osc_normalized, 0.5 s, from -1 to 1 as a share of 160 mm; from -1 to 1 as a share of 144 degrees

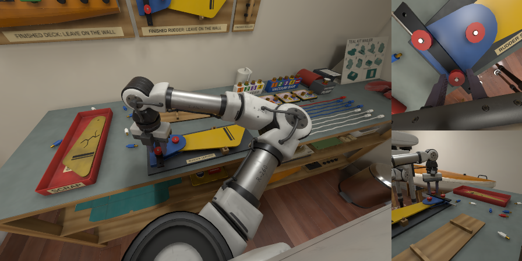R 567 24 85, 0 0 -100, -43 -90 0, 38. Base. Camera 248 -23 475, 68 -20 -71, -29 -96 0

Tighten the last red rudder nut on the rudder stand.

[0.000, 0.000, 0.000, 0.000, 0.000, 0.058, 1.00, 0.000, 0.000, 0.000]
